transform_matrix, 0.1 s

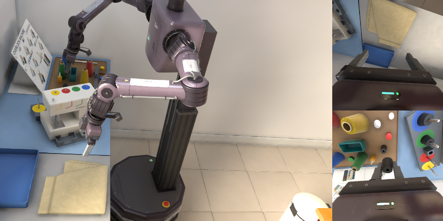R 483 -347 159, 20 -4 -98, 17 99 0, 30. L 479 408 320, 24 -10 -97, 1 99 -10, 110. Base. Camera 627 1388 1282, -33 -72 -61, -94 28 18
right matrix: -0.964 0.170 0.204 0.483 0.166 0.985 -0.037 -0.347 -0.207 -0.002 -0.978 0.159; gripper: 0.030
left matrix: -0.971 0.012 0.239 0.479 -0.013 0.994 -0.104 0.408 -0.239 -0.104 -0.965 0.320; gripper: 0.110
base: 0.000 0.000 0.000

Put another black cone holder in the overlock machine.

right matrix: -0.976 0.032 0.214 0.508 0.031 0.999 -0.009 -0.299 -0.214 -0.002 -0.977 0.160; gripper: 0.000
